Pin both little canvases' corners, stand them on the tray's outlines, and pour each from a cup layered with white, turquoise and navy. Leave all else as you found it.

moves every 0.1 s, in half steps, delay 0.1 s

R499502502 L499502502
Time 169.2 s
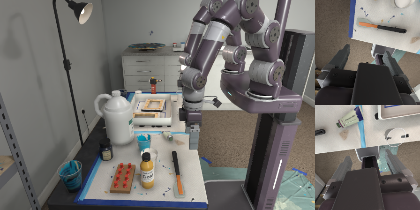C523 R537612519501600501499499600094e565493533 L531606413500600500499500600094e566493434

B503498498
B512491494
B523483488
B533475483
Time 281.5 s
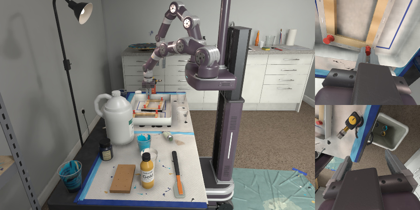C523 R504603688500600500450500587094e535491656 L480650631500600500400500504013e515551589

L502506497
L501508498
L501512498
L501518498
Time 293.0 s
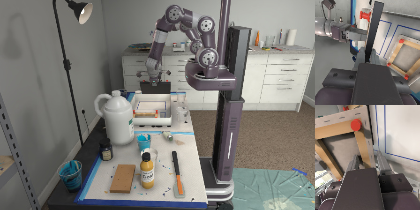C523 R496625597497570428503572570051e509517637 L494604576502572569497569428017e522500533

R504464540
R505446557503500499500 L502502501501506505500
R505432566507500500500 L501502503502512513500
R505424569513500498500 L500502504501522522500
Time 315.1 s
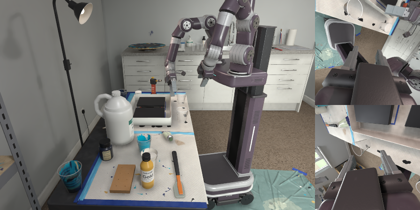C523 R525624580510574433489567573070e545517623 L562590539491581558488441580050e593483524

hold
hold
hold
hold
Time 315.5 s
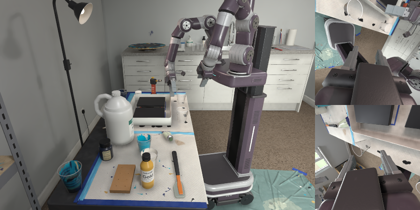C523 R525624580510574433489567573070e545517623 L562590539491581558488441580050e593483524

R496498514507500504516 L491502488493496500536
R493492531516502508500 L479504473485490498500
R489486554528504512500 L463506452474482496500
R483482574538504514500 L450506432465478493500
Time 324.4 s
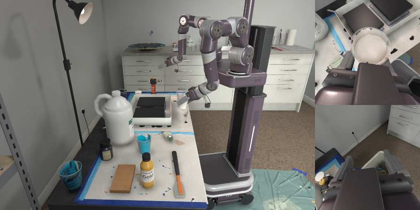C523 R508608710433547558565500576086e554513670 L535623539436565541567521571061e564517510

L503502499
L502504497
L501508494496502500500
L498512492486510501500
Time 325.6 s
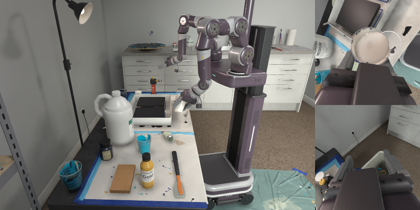C523 R508608710433547558565500576086e554513670 L530629537445576534584547527061e562516516

L485500505477532514500
L487498506478530513500
L489496507481528512500
L490496508486524512500
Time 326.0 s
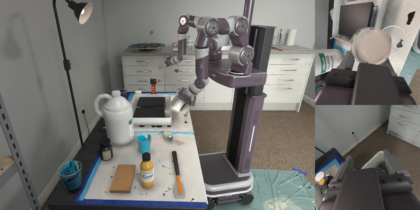C523 R508608710433547558565500576086e554513670 L526628538446577534582558498061e562515519

L493498508488518512500
L494498506489516510500
L497498505492514509500
L498498503494508506500
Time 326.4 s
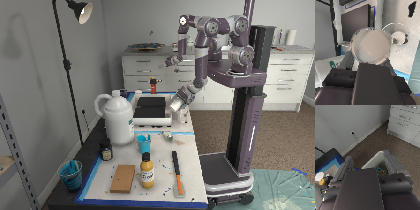C523 R508608710433547558565500576086e554513670 L524628540445576535575563481061e562515521

L500500500500500500500
L509504494511486490500
L514508488519470484500
L521508485529458480500
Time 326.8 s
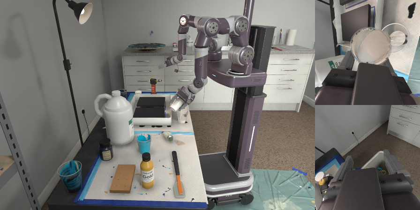C523 R508608710433547558565500576086e554513670 L525628539446576535578561487061e562515521

L524504487534452478500
L525502489537452481500
L526502495538454483500
L524494498541456487500
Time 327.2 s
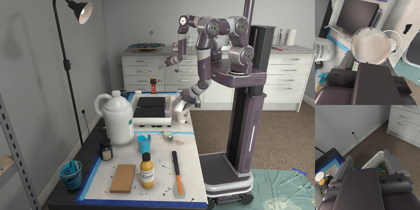C523 R508608710433547558565500576086e554513670 L531628537444575535582544537061e562516515

L522488502540460492500
L517488503528472496500
L510492506515486498500
L504492516
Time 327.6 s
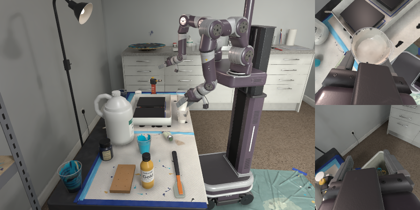C523 R508608710433547558565500576086e554513670 L534626537440570538573530561061e563517511

L501490533
L501490564502504501500
L503492588502508501500
L503494600502512501500
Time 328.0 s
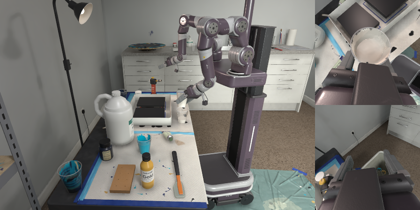C523 R508608710433547558565500576086e554513670 L534623550440570540574528561061e561515524

L504496605502514501500
L504496605502512501500
L505496604502512501500
L505496604502514501500
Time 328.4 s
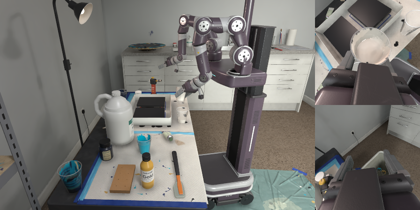C523 R508608710433547558565500576086e554512670 L535623573444569545579528554061e560514547

L504496605502514501500
R501502498 L506498606503512499500
L505498604501512498500
L505498601500512500500
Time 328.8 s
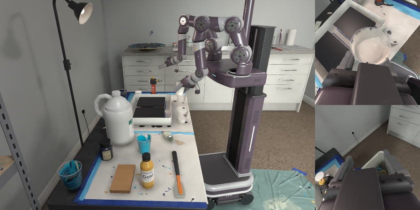C523 R508608710433547558565500576086e554513670 L536622593448569550583528548061e564513562

L506502595502510501500
L503506572502506501500
L503510546
L501506522
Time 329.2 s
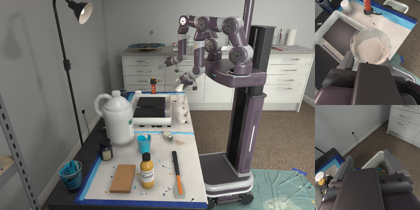C523 R508608710433547558565500576086e554513670 L536623612451569553586528543061e570515576

hold
hold
hold
hold
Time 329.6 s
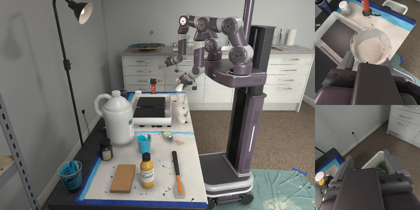C523 R508608710433547558565500576086e554513670 L536624613451569553586528543061e570515577

hold
hold
L500502496
hold
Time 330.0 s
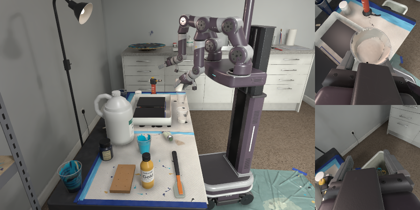C523 R508608710433547558565500576086e554513670 L536624613451569553586528543061e570515577

hold
hold
L496512491484516504500
L491524483467530508500
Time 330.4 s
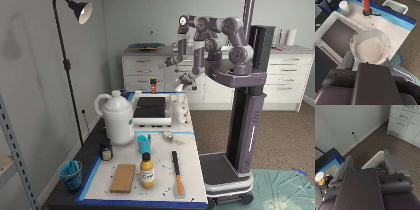C523 R508608710433547558565500576086e554513670 L536625611452571552587531537061e569515576

L486524485464538513500
L484516492466540517500
L486506501470540519500
L483500509475540522500
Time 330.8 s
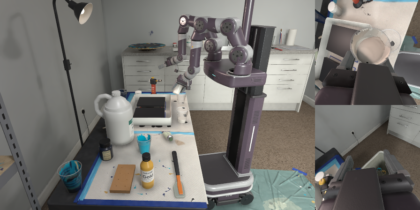C523 R508608710433547558565500576086e554513670 L533628610458578546589545505061e567515575

L484498511478540524500
L485498514480538525500
L488496516483536525500
L492492516485536526500
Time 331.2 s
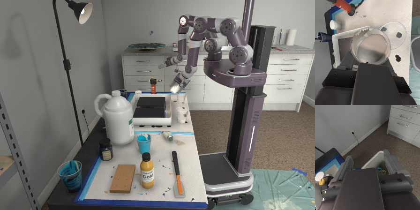C523 R508608710433547558565500576086e554513670 L529628613458578546573559467061e567516576

L494492517485536528500
L496494519488532528500
L499498513493526524500
L499498509495520520500
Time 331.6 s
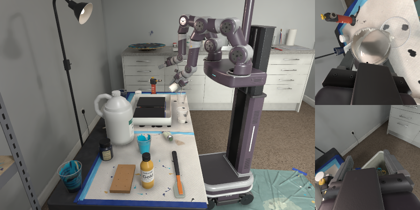C523 R508608710433547558565500576086e554513670 L527626617454574549552567447061e567516577

L499498509496516519500
L500500507498514515500
L502502504498508508500
hold
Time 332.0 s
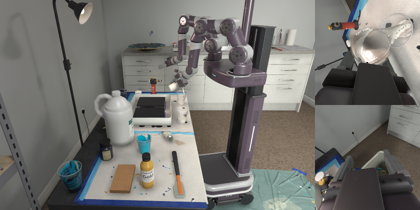C523 R508608710433547558565500576086e554513670 L527626619452570553537571439061e568518577

hold
hold
hold
hold
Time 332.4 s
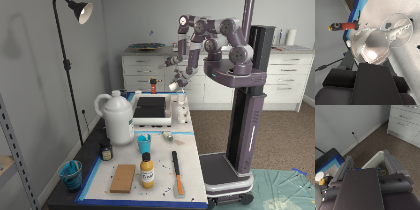C523 R508608710433547558565500576086e554513670 L527626619452570552536570439061e568518578

hold
L502500497501498498500
L502502489506488487500
L501504482509474473500
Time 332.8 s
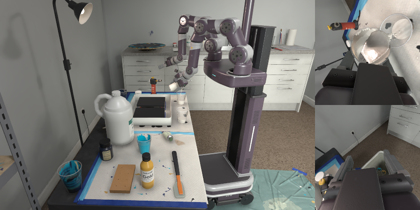C523 R508608710433547558565500576086e554513670 L527626618453571552542570442061e568518577

L505506477512462465500
L508508475516456463500
L514510473521450461500
L521510473525446462500
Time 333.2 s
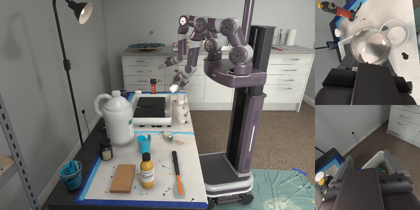C523 R508608710433547558565500576086e554513670 L529627614457577546571561465061e567516576

L523506477531444465500
L525504482533444469500
L528498489537446473500
L526490495537452478500
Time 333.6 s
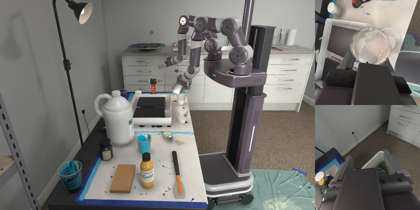C523 R508608710433547558565500576086e554513670 L534628609456577547590539519061e568515575

L518490497528468484500
L508492498517482491500
L502494492510488495500
L499494483511490497500
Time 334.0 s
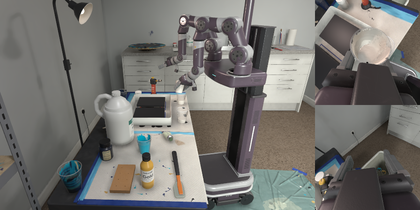C523 R508608710433547558565500576086e554513670 L537626609454573550587528540061e569515575

L491490464516484496500
L483486443518476494500
L480490418515472495500
L479496399511470497500
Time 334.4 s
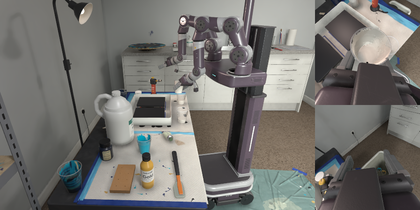C523 R508608710433547557565500576086e554513670 L534623599449569552581519555061e566514569

L478500393505470499500
L479502392501470498500
L480502390501470498500
L480502390503470499500
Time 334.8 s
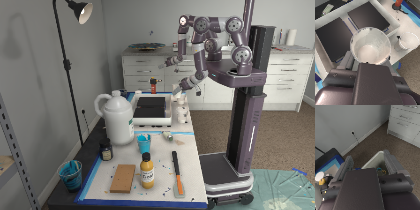C523 R508608710433547557565500576086e554513670 L530622576440568542567514572061e561514554

L478504389501472498500
L478504389500472500500
L481502388500470500500
L481502388501470498500
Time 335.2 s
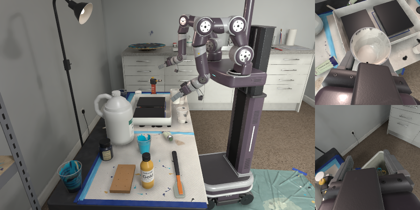C523 R508608710433547557565500576086e554513670 L525622552433568530550512586061e559515536

L480502390503470499500
L481502388503470499500
L481502388501470498500
L481502388500470500500
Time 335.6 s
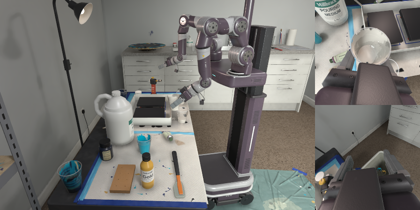C523 R508608710433547557565500576086e554513670 L521622528428568517530509595061e561515519

L483500389500470500500
L483500389501472498500
L480502390503472499500
L478504389502470501500
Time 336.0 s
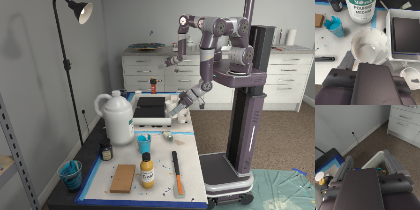C523 R508608710433547558565500576086e554513670 L517622501426568501507506600061e566515505

L476506390500470500500
L472510392502470501500
L467514396502470501500
L463516398502470501500
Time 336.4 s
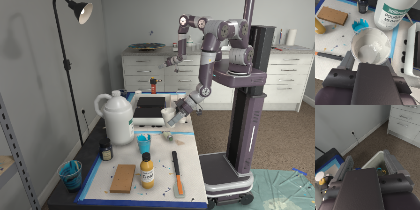C523 R508608710433547558565500576086e554513670 L511624481427567488487504599061e566517499

L459520401502472501500
L455526405502472501500
L450530409502472501500
L445532413500474500500
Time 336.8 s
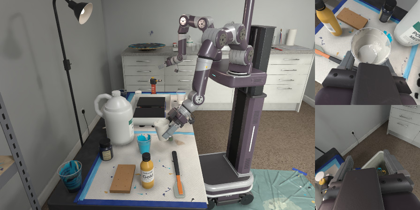C523 R508608710433547558565500576086e554513670 L502629459431567474467502594061e563526493

L443536417500474500500
L445540420501474503500
L455550435501478503500
L467560454502484501500
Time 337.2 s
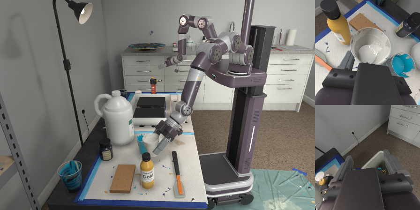C523 R508608710433547558565500576086e554513670 L490638441436567462449500586061e558540489

L481564477
L494560494
L500536500497500501500
hold
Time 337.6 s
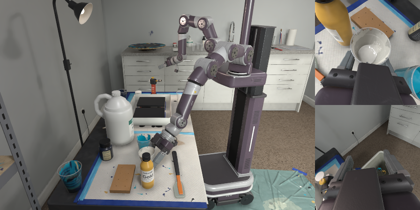C523 R508608709433547558565500576086e554513670 L487651436438567460445499583061e556557488

L501502503
hold
hold
L503510502
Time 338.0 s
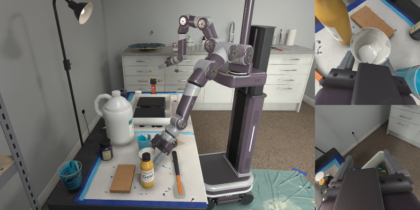C523 R508608710433547558565500576086e554513670 L487652436438567459445500584061e556559488

L506518506
hold
hold
L502508501
